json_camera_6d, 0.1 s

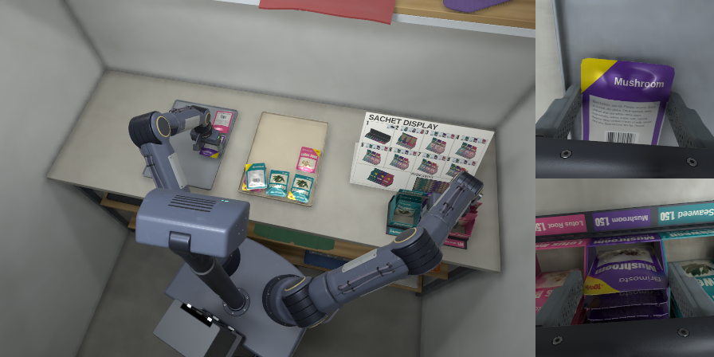R 577 130 1234, 4 48 87, -98 -17 14, 80. L -239 -127 1514, 5 45 89, -96 -23 18, 79. Base. Camera 1305, -5 -45 -89
{"right": {"position": [0.577, 0.130, 1.234], "rotation": [-0.217, 0.859, -0.465, -0.975, -0.171, 0.139], "gripper": 0.080}, "left": {"position": [-0.239, -0.127, 1.514], "rotation": [-0.287, 0.863, -0.416, -0.956, -0.234, 0.175], "gripper": 0.079}, "base": [0.000, 0.000, 0.000]}

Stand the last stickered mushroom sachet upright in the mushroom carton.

{"right": {"position": [0.578, 0.130, 1.235], "rotation": [-0.216, 0.859, -0.465, -0.976, -0.170, 0.140], "gripper": 0.094}, "left": {"position": [-0.235, -0.142, 1.477], "rotation": [-0.271, 0.863, -0.427, -0.961, -0.215, 0.176], "gripper": 0.074}, "base": [0.000, 0.000, 0.000]}
